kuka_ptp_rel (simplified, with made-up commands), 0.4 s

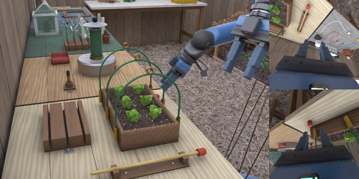R joints -27 -12 96 -23 -56 42, 453 -107 82, 57 -7 -82, 12 99 0, 42. L joints 4 -22 145 -15 -96 25, 355 294 295, 42 29 -86, -57 82 0, 42. Torso joints 830. Base. Camera 634 872 522, -6 -90 -43, -100 6 1

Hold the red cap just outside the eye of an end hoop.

R: PTP_REL {A1 9.24, A2 1.68, A3 -8.27, A4 11.74, A5 11.93, A6 -21.95}
L: PTP_REL {A1 -0.03, A2 -0.09, A3 0.08, A4 -0.02, A5 0.03, A6 0.03}
